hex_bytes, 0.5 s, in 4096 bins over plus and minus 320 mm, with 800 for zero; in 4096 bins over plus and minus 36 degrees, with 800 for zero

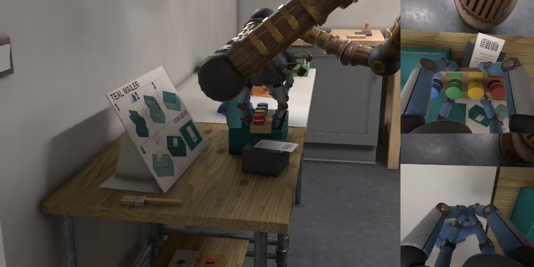R 290 505 2130, 0 100 0, -83 0 -56, 6, tips 0 -14 178, 12 -1 178, 1 12 178, -11 -2 178. L 180 462 1643, 1 100 -2, 57 -2 -82, 76, tips 0 49 178, 47 3 178, -4 -47 177, -48 -4 177. Base. Camera 600, 0 29 96, 100 2 0

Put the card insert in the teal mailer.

7FF7FC802800800800FFF800800800800800800800800800800800800A445417F57F57EB887AFD8008008008007F880080D7FF7FA800800800800800800
